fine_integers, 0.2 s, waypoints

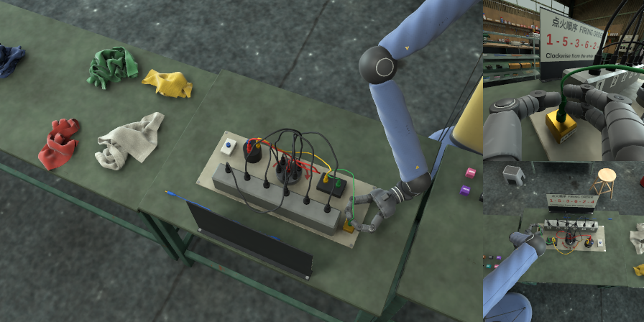R 907 -325 936, 85 -51 -13, -51 -86 4, 2, tips 0 -14 158, 15 8 159, -15 12 159. Base. Camera 1562 -166 2623, -34 -33 -88, -55 83 -9
90699,-32476,93608,20530,-5176,17761,175,0,-1423,15799,1517,777,15898,-1517,1227,15950,0,0,0

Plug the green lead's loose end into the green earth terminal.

90729,-32326,93570,20477,-5196,17828,0,0,355,14549,1517,-742,14999,-1517,-305,15062,-5,1,1
